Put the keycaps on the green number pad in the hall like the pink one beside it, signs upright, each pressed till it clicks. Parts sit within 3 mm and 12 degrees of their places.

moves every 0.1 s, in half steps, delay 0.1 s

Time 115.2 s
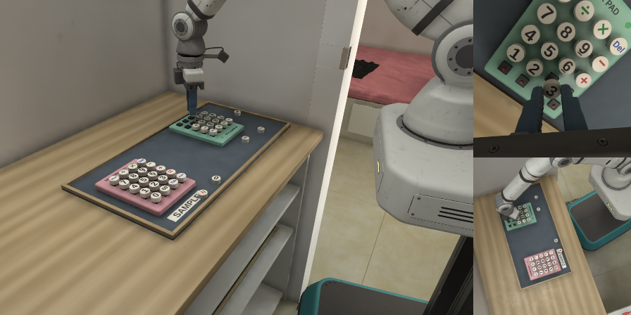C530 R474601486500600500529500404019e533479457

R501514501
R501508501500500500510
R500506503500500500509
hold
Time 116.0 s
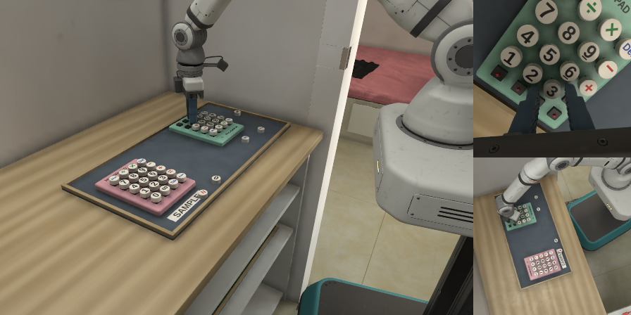C530 R474605486500600500529500404028e532481458

R507486504
R503496503
hold
R499502501500500500480
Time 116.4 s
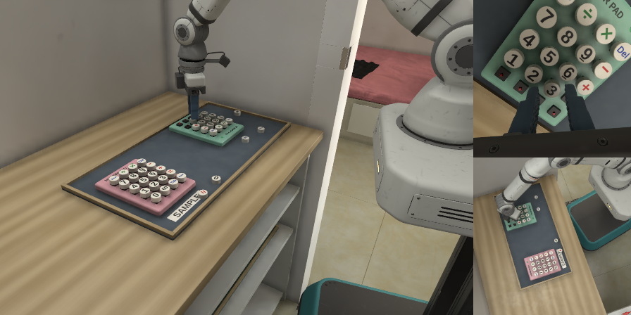C530 R475602487500600500528500404028e533479458

hold
hold
hold
hold
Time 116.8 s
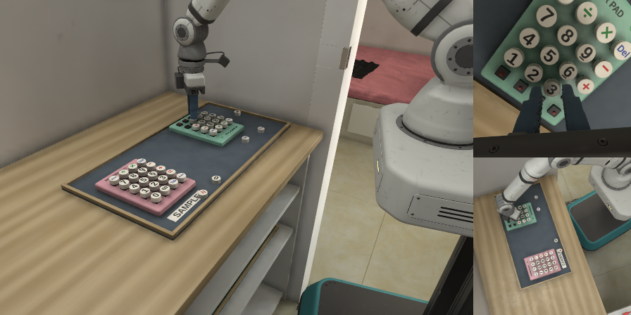C530 R475602487500600500529500404017e533479458

hold
R501504501
R501514501
R501524501
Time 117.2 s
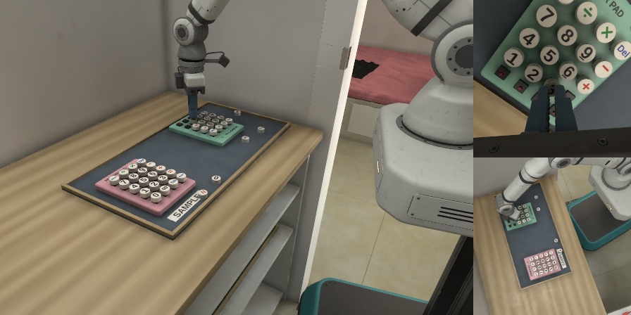C530 R475602487500600500528500404006e533479458

R500534503
R500538503
R500540503
hold
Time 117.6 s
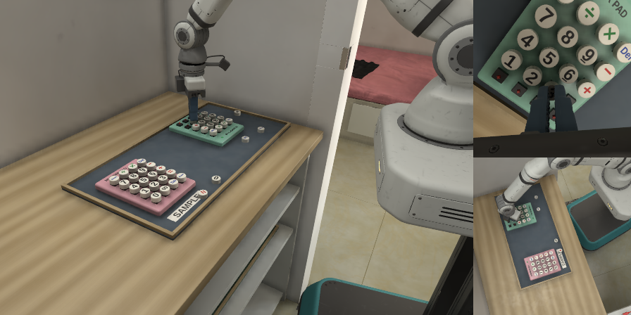C530 R475604486499600501528501404006e532481458

hold
R500508503
R500480500499498499524
R503468479499488499500
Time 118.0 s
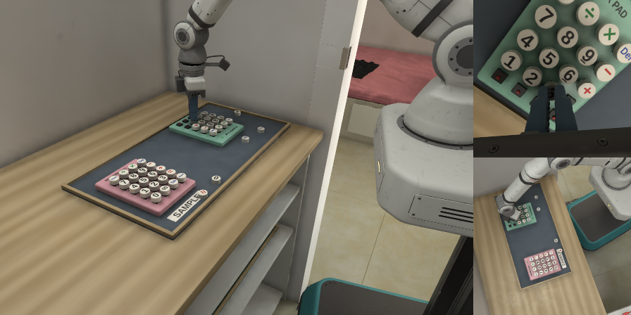C530 R475604487500600500529500404006e532481458

R510466447499474501500
R515476411500462500500
R518482387500454500500
R522484374500450500500
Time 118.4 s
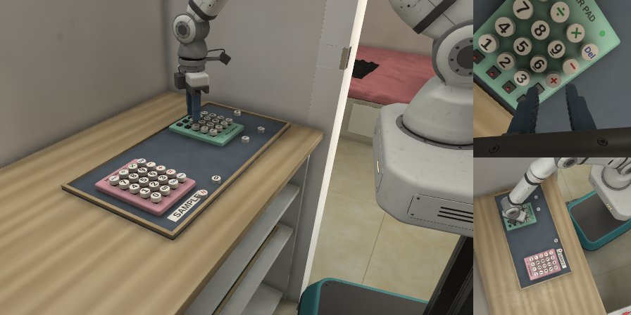C530 R477598474500600500546500411030e534474452

R523486373499448501500
R520494373499448501500
R520500373499448499500
R521506371499448499500
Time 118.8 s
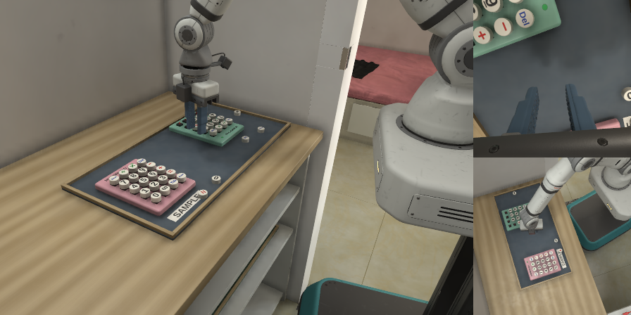C530 R481596448499600500575501434030e536465438

R522510374499450499500
R522516374497450500500
R519522377499450501500
R519534396499448501500
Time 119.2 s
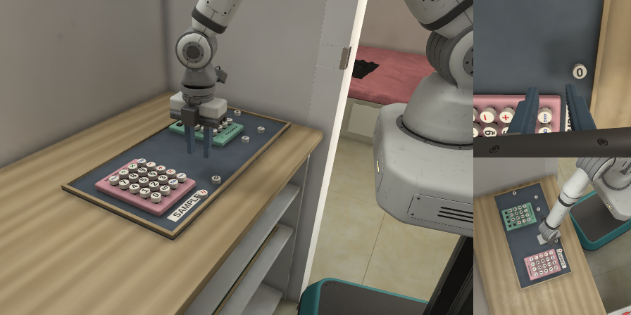C530 R485598422500600500593500464030e536462423

R516544420499450499500
R509548454499464499500
R503542479499478499500
R501526496499490501500
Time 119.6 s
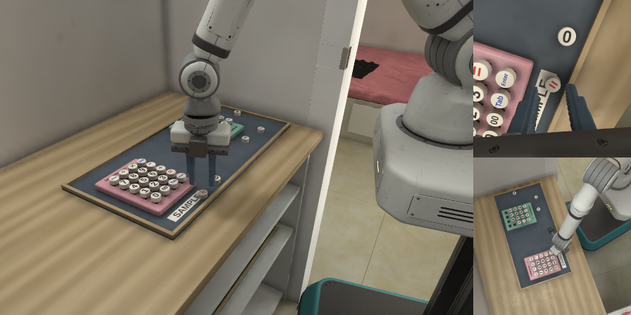C530 R487606407500600501600500493030e533466413

hold
hold
hold
hold
R501512501
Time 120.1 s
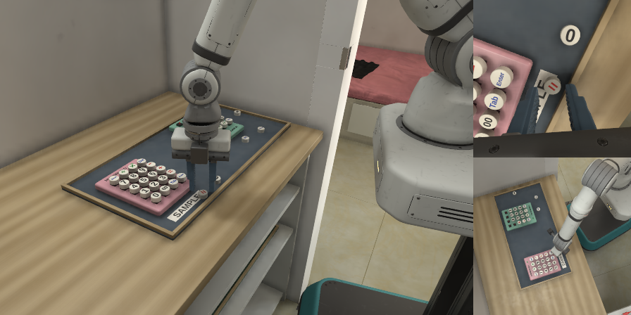C530 R487608407500600500600500496030e531468412

R501518501
R500520500
R500512500500500500470
hold
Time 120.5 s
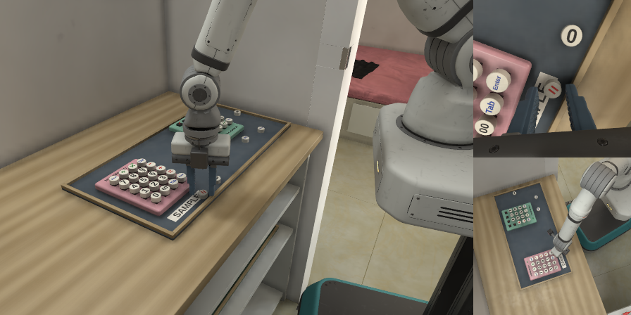C530 R487611407500600500600500496030e530469412

R501504501
hold
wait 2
R500498503
R500478506500504500500
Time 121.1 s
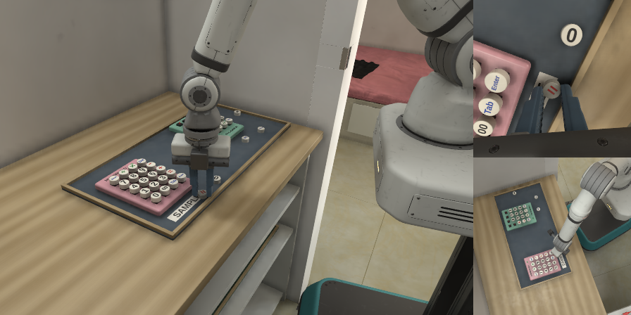C530 R487611407500600500600500496019e529470412

R499454513500512500500
R495436533500528500500
R488434559500544500500
R479442589499552499500
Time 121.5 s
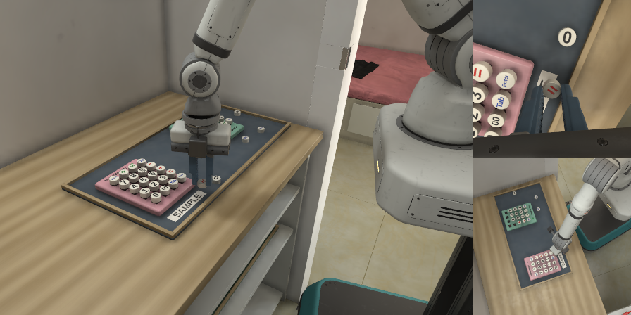C530 R487603409500600500599500487019e534465414

R475452609499554499500
R472470620500554500500
R473484623501554501500
R473496623503552500500
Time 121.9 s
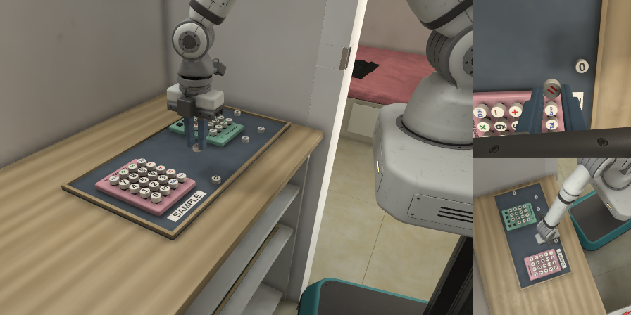C530 R482593429500600499588500452019e538461425

R473502623501552499500
R473508623500554500500
R473514623500554500500
R474518622501554501500
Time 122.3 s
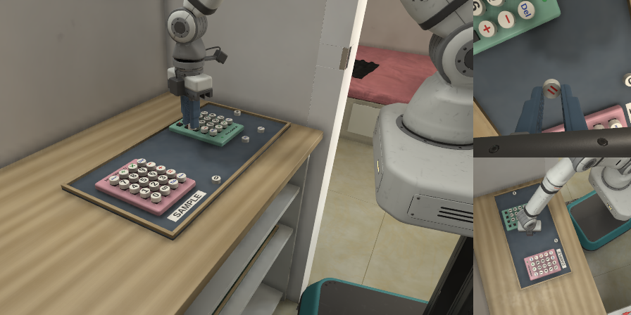C530 R477592454500600500564499423019e536465439

R475522617501550501500
R480520595501542501500
R485514567500532500500
R492508533
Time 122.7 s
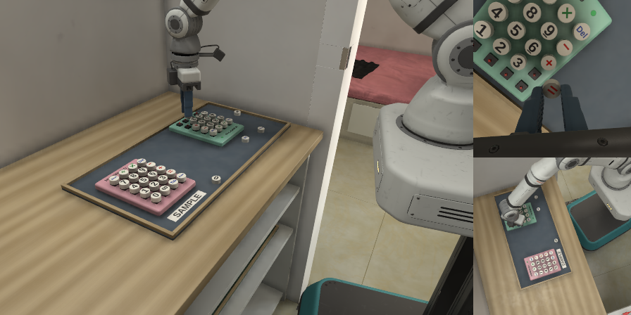C530 R472596476500600499534500406019e534474451

R499504513500506500500
R501502501
hold
hold
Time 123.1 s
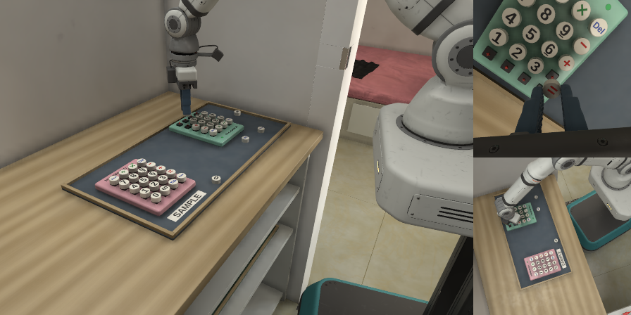C530 R471596480500600500526500404019e533476453

hold
R500526500
R500546500
R500550500500502500500
R500532503
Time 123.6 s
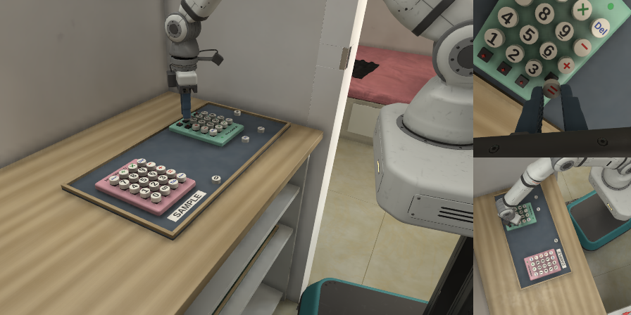C530 R471601480500600500526500404019e531479454

R501514501
R501508501500500500510
R501504501500500500509
R500504503
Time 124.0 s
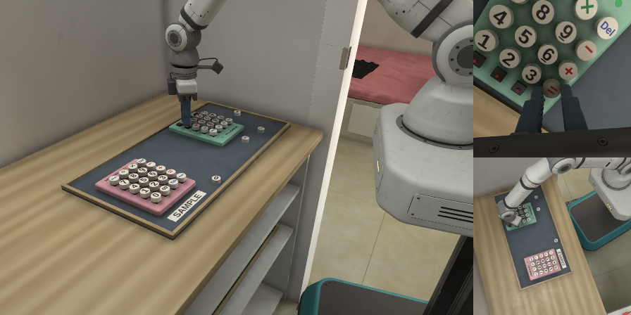C530 R471605480500600500526500403022e530481454

hold
R501500501
R504492501
R507484504
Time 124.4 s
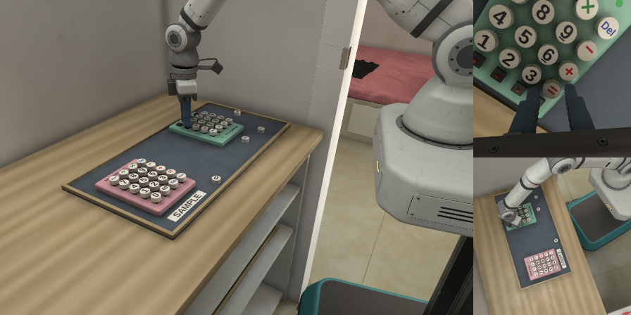C530 R471605480500600500526500403028e530481455

R507486504
hold
hold
R499502501500500500480
hold
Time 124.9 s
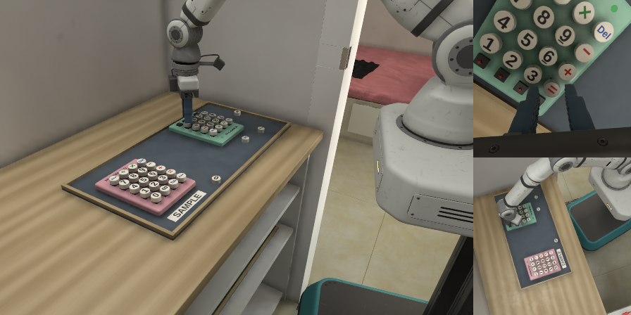C530 R472602480500600500526500403028e531479454

hold
hold
hold
hold
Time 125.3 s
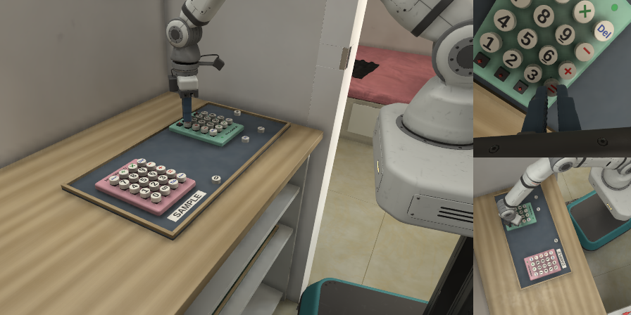C530 R471602480500600500526500403006e531479454

R501504501
R501514501
R501526501
R500534503
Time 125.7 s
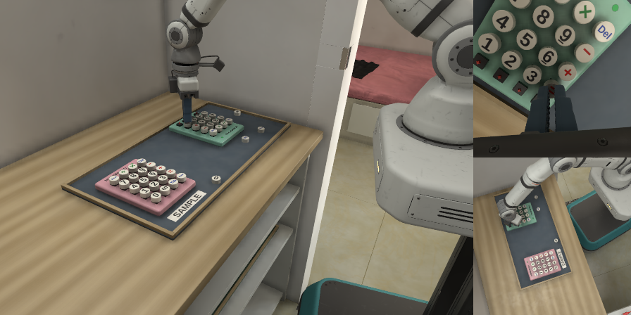C530 R472604480500600500526500403006e531480454

R500538503
R500538503
hold
R500540503
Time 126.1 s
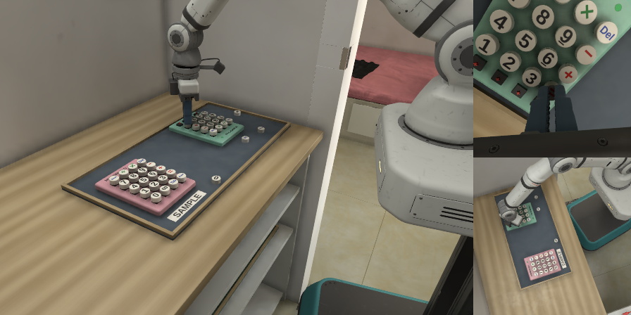C530 R472604480499600500526501403006e530481455

hold
hold
R500508503
R501482499499498499524
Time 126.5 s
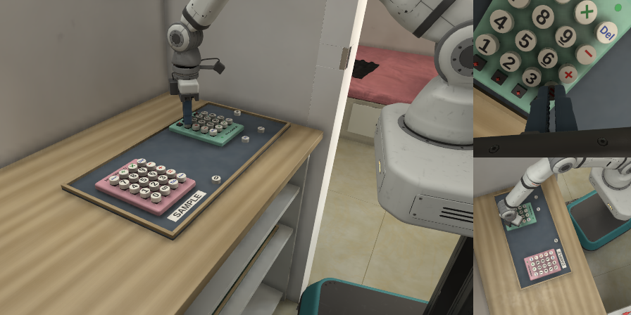C530 R472604480499600500526500403006e530481455

R509470481500492500500
R520468454500484500500
R531476423500476500500
R536484403500470500500
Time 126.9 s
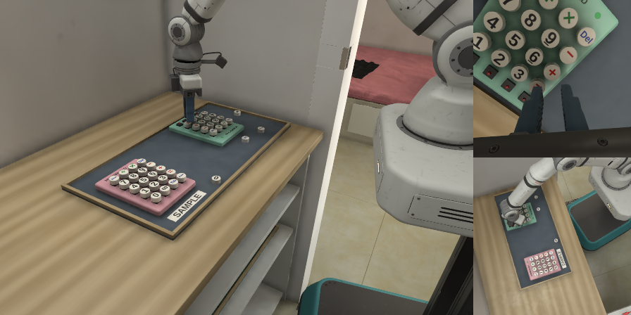C530 R474599474500600500533500405024e533476452

R544486391500468500500
R546490388500466500500
R546498388499466499500
R545506387499468499500
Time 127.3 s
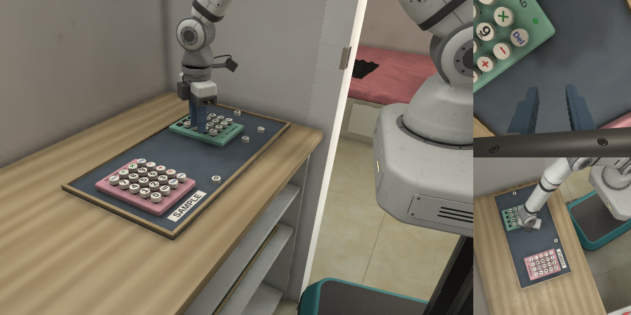C530 R482597452500600501553501415030e536466440

R545512387499468499500
R544520391499468501500
R536532409499466501500
R529544432499468499500
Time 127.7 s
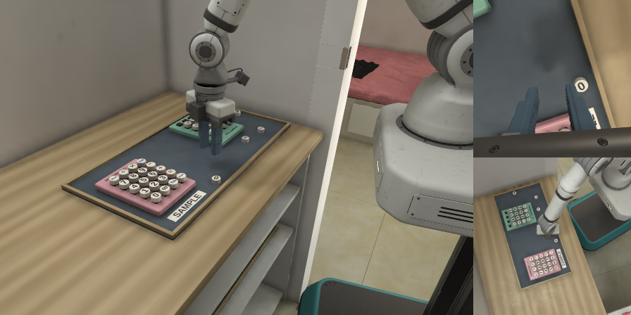C530 R491599430499600501571501429030e538461427

R516548461499476499500
R508542483497486500500
R504526496
R503510500500498500500
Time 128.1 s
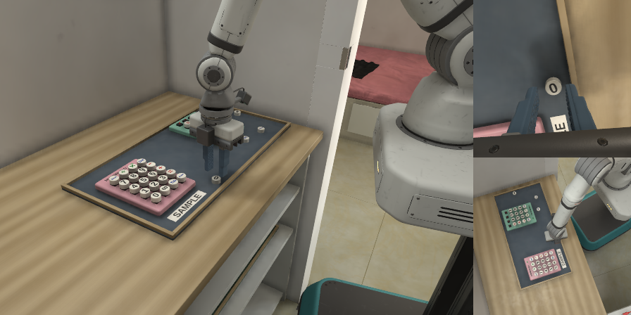C530 R494608422500600500581500441030e534465422

hold
hold
hold
R500512503
R500520503
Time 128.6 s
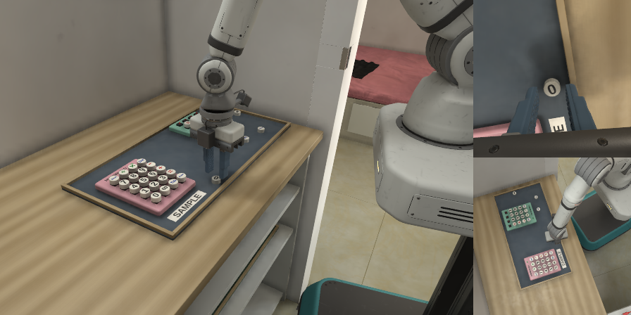C530 R494608422500600500581500441030e533465422

R500520503
R500512503500500500470
R501506501
hold
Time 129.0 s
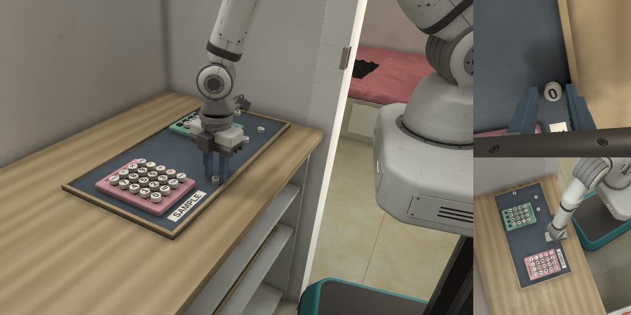C530 R494611422500600500581500441030e531468422

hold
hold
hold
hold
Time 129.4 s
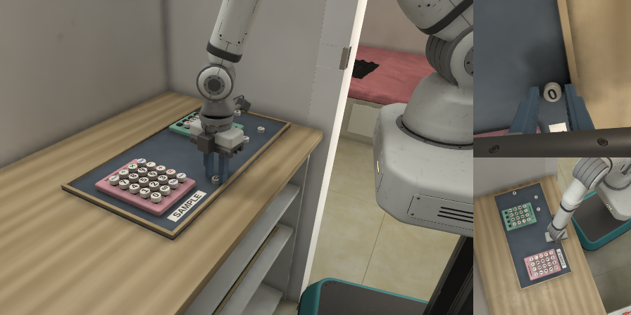C530 R494611422500600501581500441023e531468422

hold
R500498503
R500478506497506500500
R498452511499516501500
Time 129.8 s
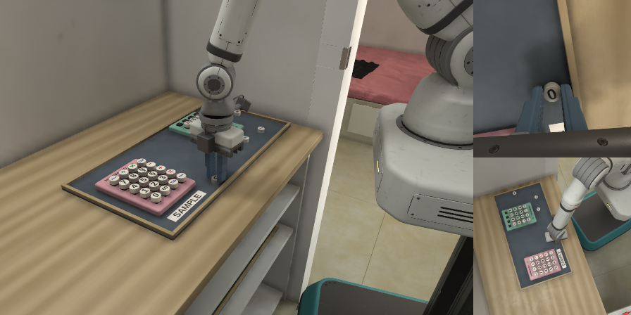C530 R494611422500600501581500441019e531468422

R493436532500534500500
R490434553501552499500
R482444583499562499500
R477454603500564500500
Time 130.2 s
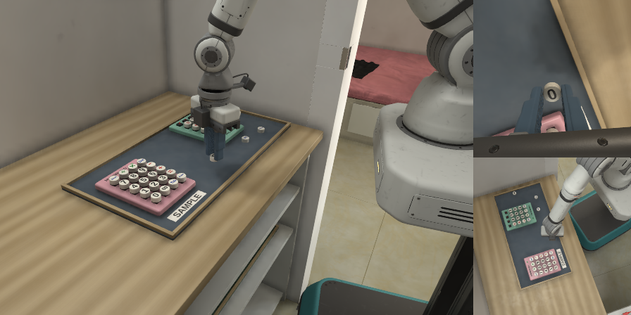C530 R492598429500600500562500421020e538461425

R475470615500564500500
R474482616501564499500
R474494616501564499500
R474498616501564501500
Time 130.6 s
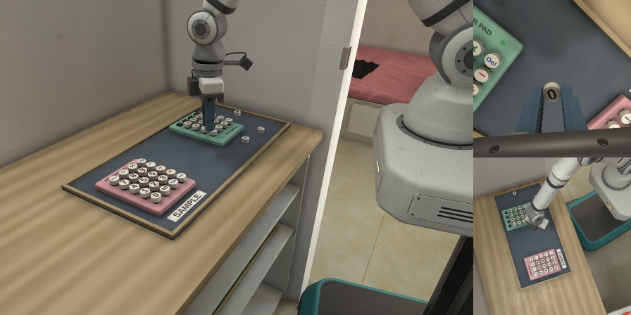C530 R487592451500600499522499402019e541460436

R475504615501564501500
R475506615500564500500
R475512615501564499500
R474516616503564500500
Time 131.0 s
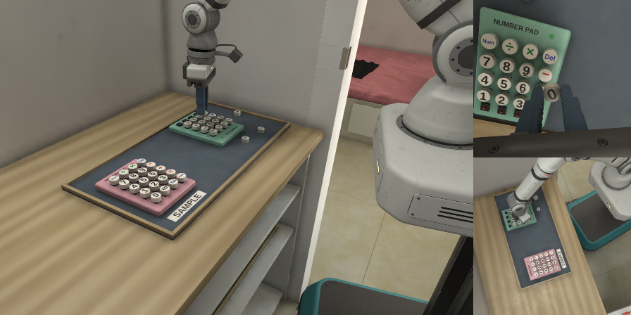C530 R482592474500600499477499403019e540466448

R475520615501562501500
R476522610501560501500
R479518589500552500500
R485514562500538500500
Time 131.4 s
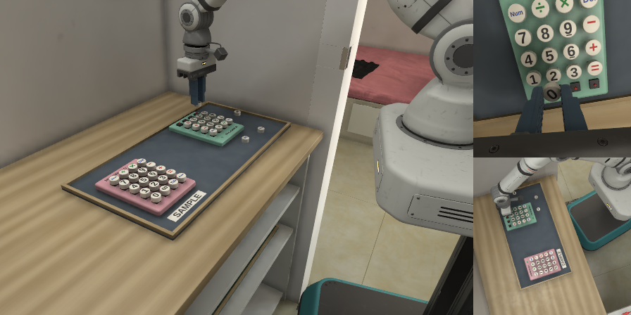C530 R477595497500600500438500421018e537476461

R493508532500520500500
R499504513
hold
hold
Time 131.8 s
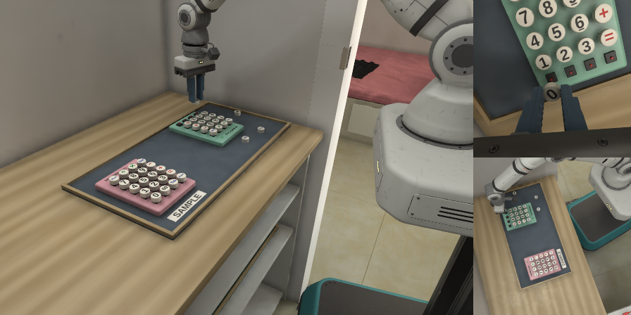C530 R476596502500600499429500430018e536481465

R501502501501520501500
R501502501501538501500
R501502501500548500500
R500502503499546499500
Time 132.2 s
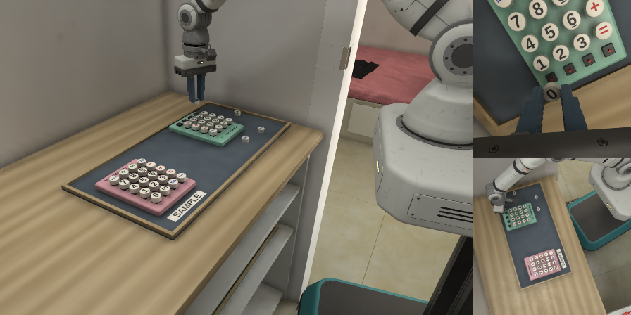C530 R476596502499600500418500443018e536481465

R500502503500532500500
hold
hold
hold
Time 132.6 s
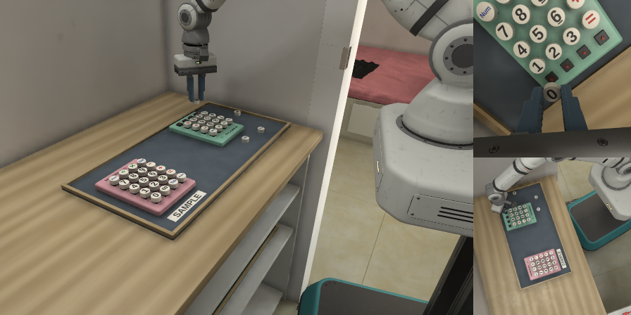C530 R476596502499600500409500459018e536481465

hold
R501526501
R501548501499498499500
R501552501
R500532503
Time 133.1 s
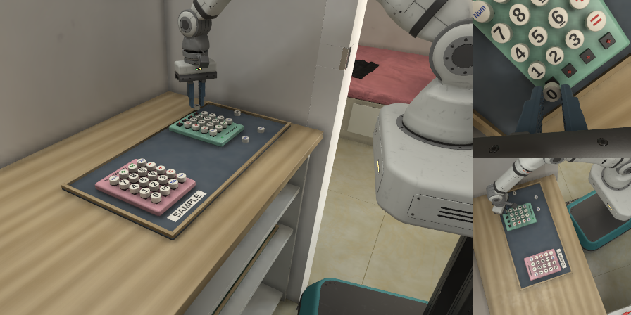C530 R476602502500600500409500458018e535483466

R501514501
R501508501501500501510
hold
hold
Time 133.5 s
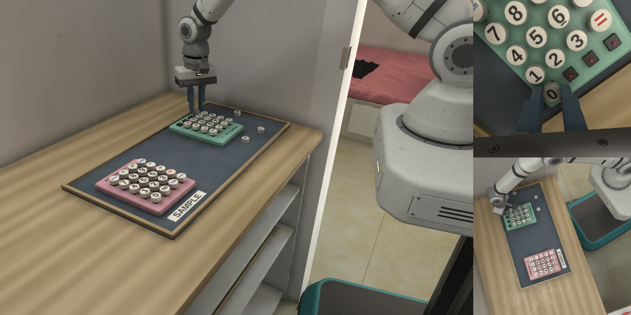C530 R476605502500600500409500458023e534486466

R500502503
R500500503
R500490503
R500482503500500500479
R501484501
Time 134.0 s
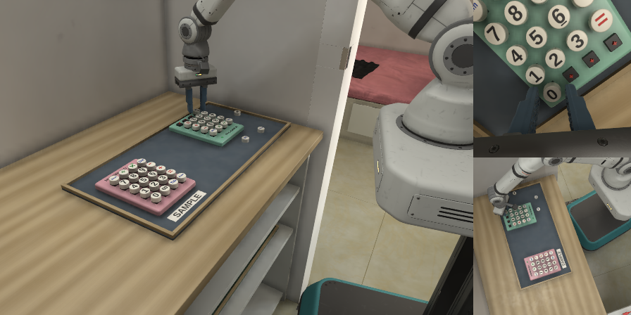C530 R476604502500600500409500458028e534485466

hold
hold
hold
hold
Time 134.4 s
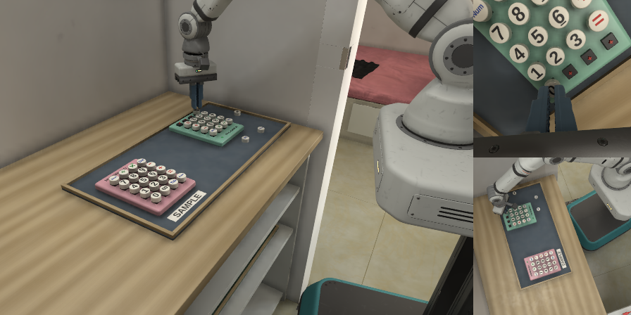C530 R476602502500600500409500458005e535484466

R500504503
R500514503
R500526503
R501536501
R501538501
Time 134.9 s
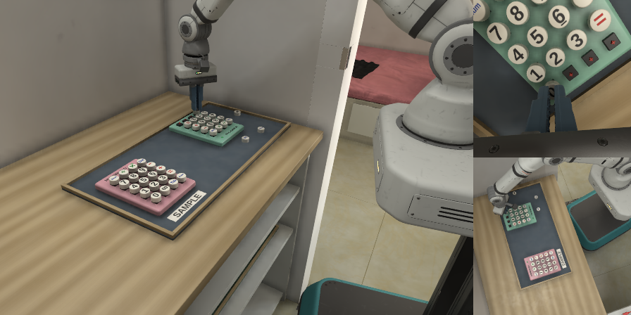C530 R476604502500600500409500458005e534485466

R501540501
hold
hold
R501510501
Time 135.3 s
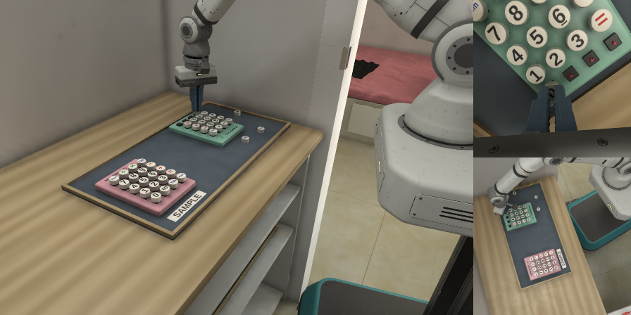C530 R476604502499600501409499458005e534486467

R503482503499504499525
R513472506499524499500
R528470514503548500500
R548484524506572500500
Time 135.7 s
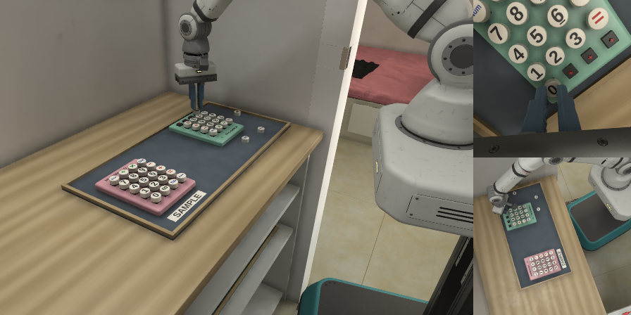C530 R477601503500600500407500463015e535483466

R560492532510588501500
R570496536511596499500
R573498536513598498500
R571506534511600494500
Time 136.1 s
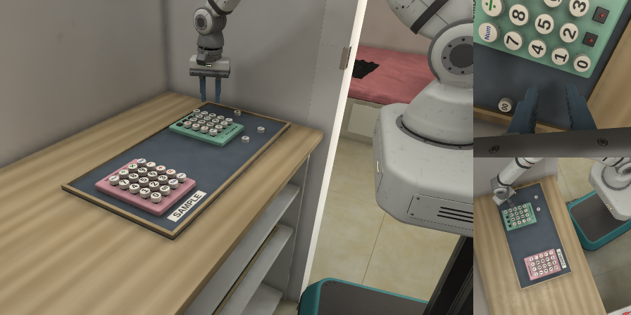C530 R488599508501600505402500519030e541477467

R570510533511600491500
R561526528509600490500
R548540522508596491500
R529548513505572494500
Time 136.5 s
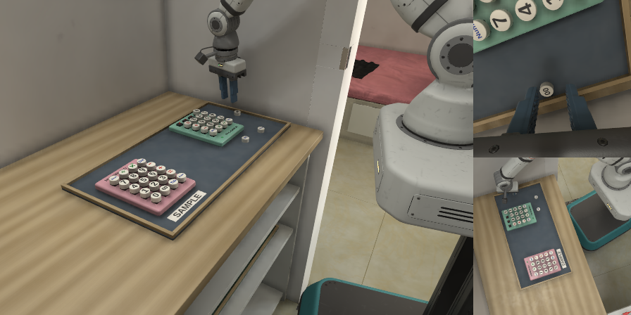C530 R502600514511599508436500577030e544477471

R515542508503546494500
R506526505501522499500
hold
hold
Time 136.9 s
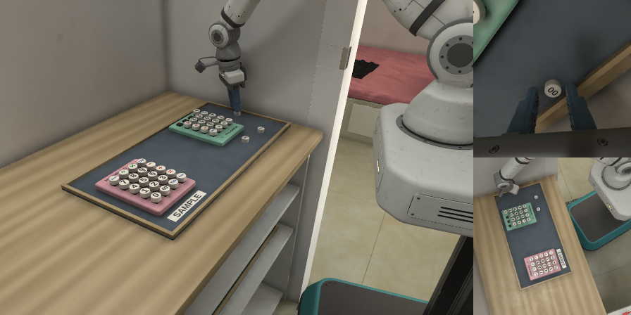C530 R506608516517598505469500595030e542483475

R500502500
hold
hold
R503510503
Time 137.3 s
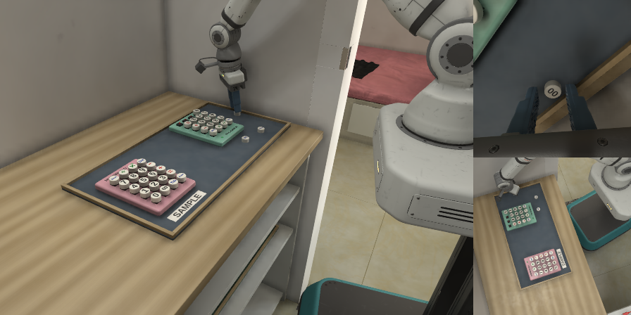C530 R506608516516599506469500595030e543482475

R504518504
R503520503499500499500
R500514503499500499470
R499508501
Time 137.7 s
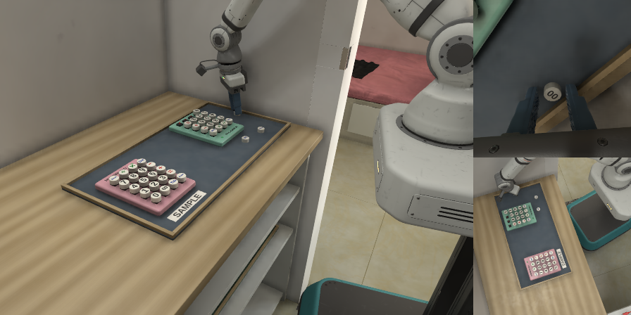C530 R506611516516598505469500595030e542484475

hold
hold
hold
hold
